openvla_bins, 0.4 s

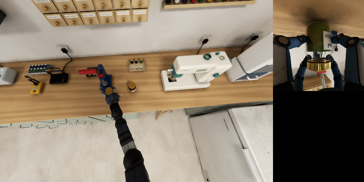R -217 8 807, -38 -54 75, -80 -23 -56, 67, tips 0 -46 146, 46 3 146, 5 36 145, -36 -3 145. Base. Head -13 68. Camera 1737, 0 -37 -93

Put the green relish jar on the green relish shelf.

130 110 68 108 137 124 88 128 128 128 128 126 127 125 129 129 127 129 129 128 128 128 128 128
